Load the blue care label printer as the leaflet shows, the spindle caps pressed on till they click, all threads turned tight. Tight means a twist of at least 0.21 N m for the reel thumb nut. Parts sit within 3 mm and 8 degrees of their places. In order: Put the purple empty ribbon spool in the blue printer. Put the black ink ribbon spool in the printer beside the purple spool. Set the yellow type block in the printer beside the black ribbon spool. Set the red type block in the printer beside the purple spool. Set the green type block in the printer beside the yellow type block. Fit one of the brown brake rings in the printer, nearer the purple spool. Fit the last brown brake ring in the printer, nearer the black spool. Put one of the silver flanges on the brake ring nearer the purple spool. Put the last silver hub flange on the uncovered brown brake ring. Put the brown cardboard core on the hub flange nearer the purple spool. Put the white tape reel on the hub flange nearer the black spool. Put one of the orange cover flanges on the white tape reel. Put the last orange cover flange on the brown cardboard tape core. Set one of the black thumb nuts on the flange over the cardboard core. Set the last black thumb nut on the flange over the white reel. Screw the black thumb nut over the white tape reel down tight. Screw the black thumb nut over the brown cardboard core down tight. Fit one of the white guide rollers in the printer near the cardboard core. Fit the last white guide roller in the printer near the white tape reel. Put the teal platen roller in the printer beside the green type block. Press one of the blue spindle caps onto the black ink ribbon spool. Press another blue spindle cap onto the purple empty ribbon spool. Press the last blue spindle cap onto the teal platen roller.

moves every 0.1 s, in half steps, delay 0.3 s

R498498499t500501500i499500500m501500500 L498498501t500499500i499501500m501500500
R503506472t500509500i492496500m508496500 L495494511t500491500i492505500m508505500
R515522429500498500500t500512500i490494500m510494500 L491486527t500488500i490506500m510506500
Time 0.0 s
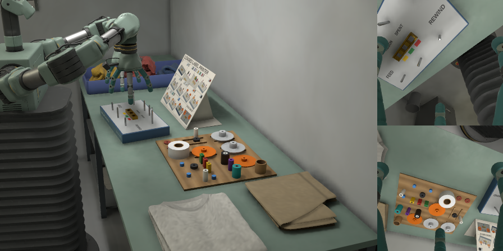C523 R453628623500600500488500599142t500418647i571541647m429541647e413588568 L431650719500600500512500401142t500582647i571459647m429459647e402600782

R527544385t500511500i491494500m509494500 L483482547t500489500i490505500m510506500
R533568355500496500500t500508499i491495499m509495499 L478482567t500492500i491505500m509505500
R534588341500496500500t500506500i491495500m509495500 L472488580t500494500i490505500m510505500
R535602340t500505500i491495500m509495500 L472494588t500495500i490506500m510505500
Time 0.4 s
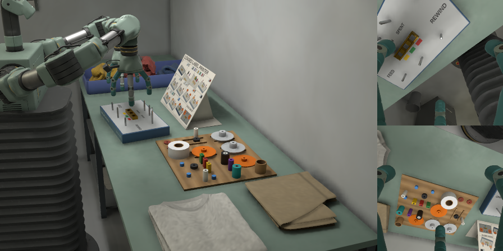C523 R455630617500600500487500599128t500428647i562536647m438536647e412589566 L431650721500600500512500401128t500572647i562464647m438464647e401600783

R532604349498496499500t500506500i490494500m510494500 L473500586t500495500i491506500m509506500
R531604361498496499500t500507500i490494500m510494500 L476504581t500493500i490506500m510506500
R524592386t500508500i490494500m510494500 L479510565t500492500i490506500m510506500
R517580413499496498500t500508500i490494500m510494500 L485512548t500492500i490506500m510506500
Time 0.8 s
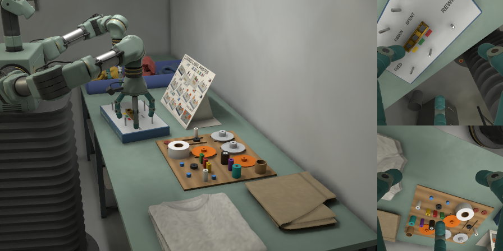C523 R461644594499600501486499599106t500436647i552530647m448530647e405597554 L427648733500600500512500401105t500564647i551470647m449470647e393599791

R511556445t500508500i490494500m510494500 L490510528t500492500i490506500m510506500
Rt500508500i490494500m510494500 Lt500492500i496502500m504503500
Rt500508500i495497500m505497500 Lt500492500i495502500m505503500
Rt500511500i495497500m505497500 Lt500489500
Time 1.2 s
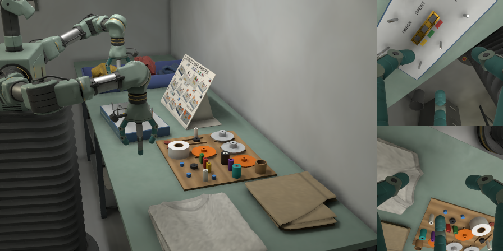C523 R465658576499600500483500599081t500446647i540523647m460523647e401605548 L424650742500600500512500401081t500554647i539477647m460477647e384601799

Rt500512500i496498500m504498500 Lt500498499i495503499m505503499
Rt500501499i498499499m502499499 Lt500490498i485509496m515508496
Rt500506498i489494497m511494497 Lt500498499i498502499m502501499
Rt500505500i499499500m501499500 Lt500490499i493504498m507504498
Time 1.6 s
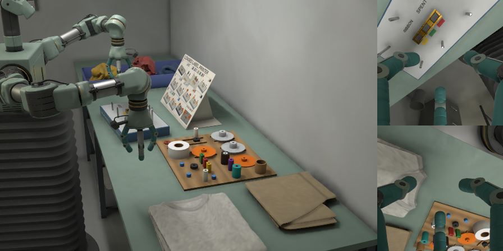C523 R466661574500600500483500599062t500458647i532518647m468518647e400608547 L424650743500600500512500401065t500543647i534480647m466481647e383602800

Rt500507499i494496498m506496498 Lt500500501i508496502m493496502
R495494503t500500501i504502501m496502501 L496496501
Rt500500501
Rt500500501 Lt500501500
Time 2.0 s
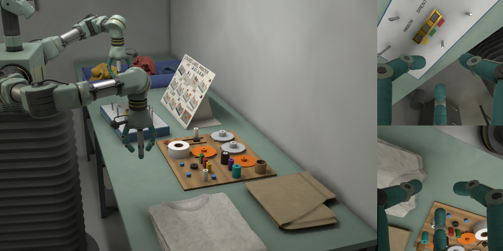C523 R466661574500600500483500599048t500465646i526515646m474515646e400608547 L424650743500600500512500401049t500536646i526485645m474485645e383602800

Li501499500
Lm499499500
hold
hold
B500500503
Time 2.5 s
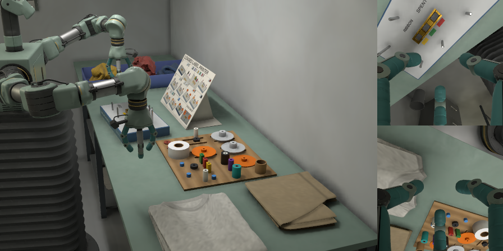C523 R465661574500600500483500599052t500466647i529517646m471516646e400607547 L424650743500600500512500401061t500539646i533481647m467481647e383601800

B501499511
B503497525
B505496539
B506495553
B507494563
B508493572
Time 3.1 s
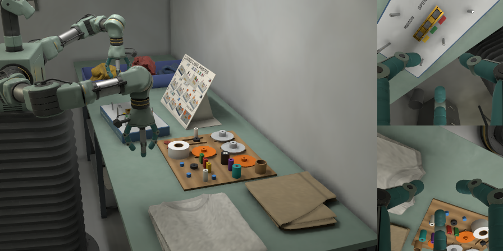C523 R468661577501600500480500598052t500466647i529517646m471517646e404608548 L422650746500600500515500401061t500539646i533481647m467481647e380601801

B509493578
B510493582
L496498501 B510493582
B510493580
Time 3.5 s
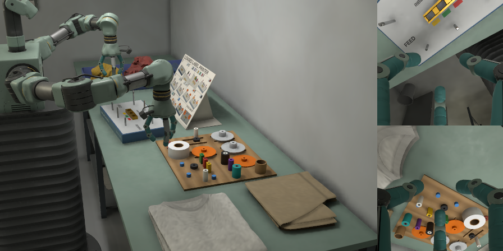C523 R485661600500600500464500593052t500466647i529517646m471517646e426608561 L412650758500600500531500405061t500539646i533481647m467481647e361601806

B509493574
R496496499500500500500 B508493566
B506495556
B505496544
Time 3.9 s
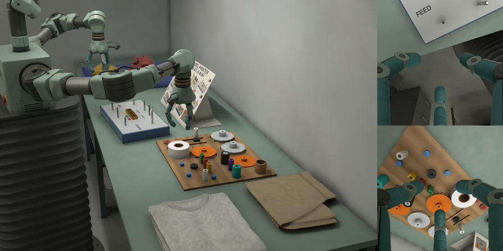C523 R500661630500600500447500584052t500466647i529517646m471517646e453607583 L397650771500600500549500413061t500539646i533481647m467481647e334601807

B503497530
B501498514
hold
hold
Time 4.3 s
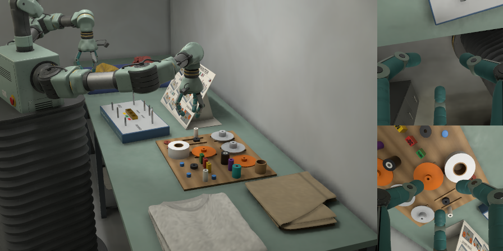C523 R508661661500600500432500573052t500466647i529517646m471517646e468607602 L380650780500600500565500424061t500539646i533481647m467481647e315601805

R531512471501500496500 B500500500
R567530443500500494500
R602558412500500492500
R617578397501500490500
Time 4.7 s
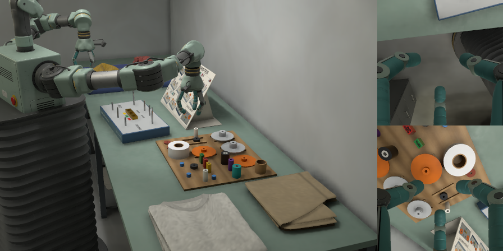C523 R509661665500600500430500571052t500466647i529517646m471517646e470607605 L378650781500600500567500425061t500539646i533481647m467481647e312601804

R621596390501500490500
R618604391499500487500
R610606399499500487500
R599602410499500487500
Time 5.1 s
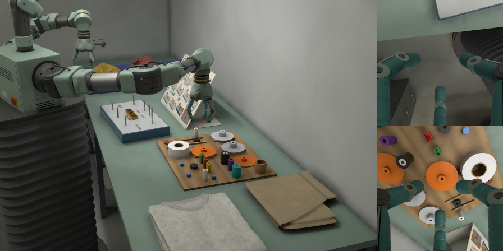C523 R521668655503600500430502571052t500466647i529517646m471517646e470611604 L378650781500600500567500425061t500539646i533481647m467481647e312601804

R577588430499500487500
R553572448499500487500
R529544470499500489500
R512522485
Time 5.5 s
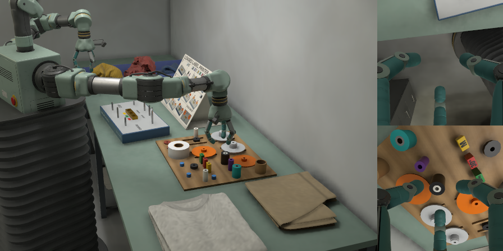C523 R539684639508600501430505571052t500466647i529517646m471517646e472619606 L378650781500600500567500425061t500539646i533481647m467481647e312601804

hold
hold
hold
hold
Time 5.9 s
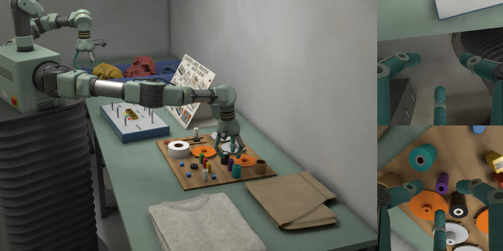C523 R547694633513599500430509571052t500466647i529517646m471517646e473625609 L378650781500600500567500425061t500539646i533481647m467481647e312601804

hold
R496496501
R495496503
hold
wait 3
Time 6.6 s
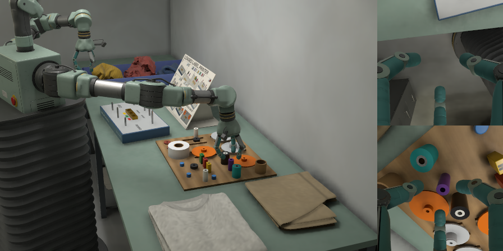C523 R547694633514599500430510571052t500466647i529517646m471517646e473625609 L378650781500600500567500425061t500539646i533481647m467481647e312601804

R496508501t500505500i496498500m504498500
R496520501
R496530501501500502500t500505500
R496534501t500505500i496498500m504498500
R496530501t500505500i496498500m504498500
R496526501t500505500i496498500m504498500
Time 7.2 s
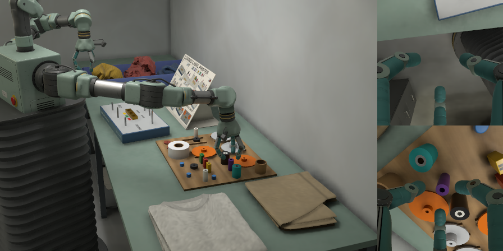C523 R547695633514599500430510571048t500468647i528516646m472516646e473626610 L378650781500600500567500425061t500539646i533481647m467481647e312601804

R496518501t500505500i496498500m504498500
R496510501500502500500t500505500i496498500m504498500
Rt500505500i496498500m504498500
R496500501t500505500i496498500m504498500
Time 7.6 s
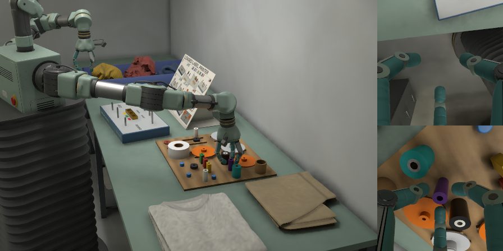C523 R547700633513599500430508571037t500475647i523513646m477513646e473629612 L378650781500600500567500425061t500539646i533481647m467481647e312601804

Rt500505500i496498500m504498500
Rt500505500i496498500m504498500
Rt500505500i496497500m504497500
Rt500501499i499499499m501499499
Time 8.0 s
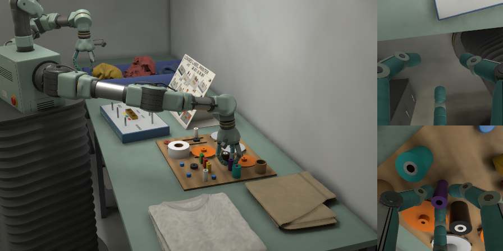C523 R547703633512599500431508572026t500481647i519511646m481511646e473630612 L378650781500600500567500425061t500539646i533481647m467481647e312601804

Rt500505497i494496497m506496497
R496494501t500509495i489493494m511493494
R496482499t500511495i486492493m513492493
R496464499
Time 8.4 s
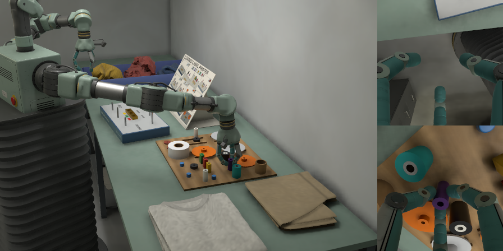C523 R547703633512599500431508572019t500485647i516510647m484510647e473630613 L378650781500600500567500425061t500539646i533481647m467481647e312601804

R496434499
R490408506500498500500
R468404535500494500500i487494493
R440416571500488500500
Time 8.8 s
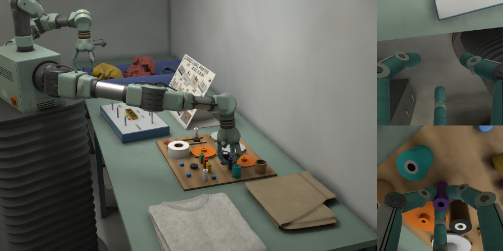C523 R547702633512599500431508572017t500486646i515508646m485509646e473629612 L378650781500600500567500425061t500539646i533481647m467481647e312601804

R410438611499482502500
R393450635499480502500
R383460649499478502500e501470511
R380464654500478500500e509478529
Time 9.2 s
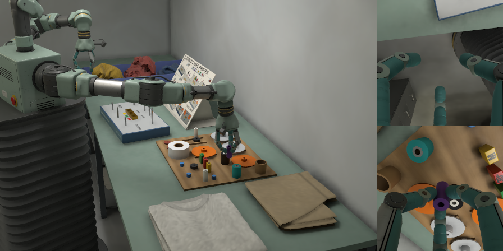C523 R544689637512599501429508570017t500486646i515509646m485509646e472622608 L378650781500600500567500425061t500539646i533481647m467481647e312601804

R378468656500478500500e512476547
R378470654499478502500
R378472654499478502500
R378472654501478502500
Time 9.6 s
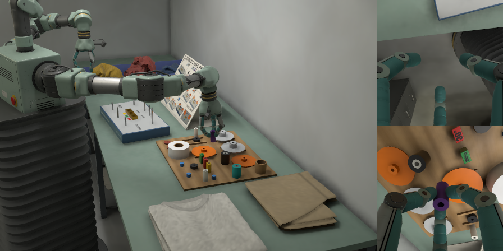C523 R528682659512599502422508562017t500486646i515509646m485509646e472617606 L378650781500600500567500425061t500539646i533481647m467481647e312601804

R378474656502480501500m514493492
R378474656502480501500
R378476656500480500500
R378478654500478500500
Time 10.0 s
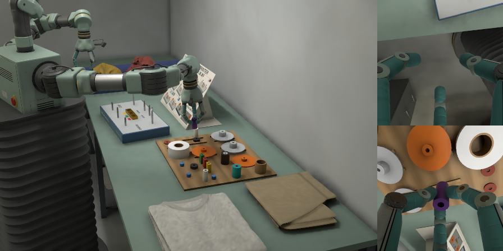C523 R509678682512599503415509552017t500486646i515509646m485509646e474614616 L378650781500600500567500425061t500539646i533481647m467481647e312602804

R378480656500478500500
R378482654502478501500m513493493
R378488654502478501500
R380494652502478501500
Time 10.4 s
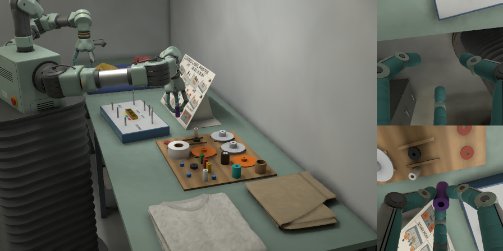C523 R491674707511599504410509543017t500486646i515509646m485509646e475612634 L378650781500600500567500425061t500539646i533481647m467481647e312602804

R387504644500478500500
R399510630500478500500
R419514601502478501500
R442514571502480501500
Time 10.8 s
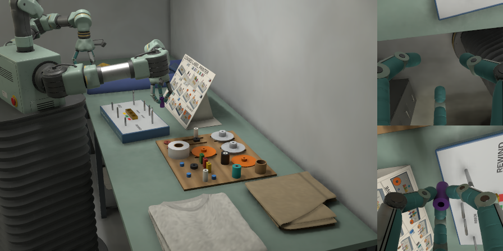C523 R472673731511599506406509532016t500486646i515509646m485509646e472611657 L378650781500600500567500425061t500539646i533481647m467481647e312602804

R467510537502486501500
hold
R495500503
hold
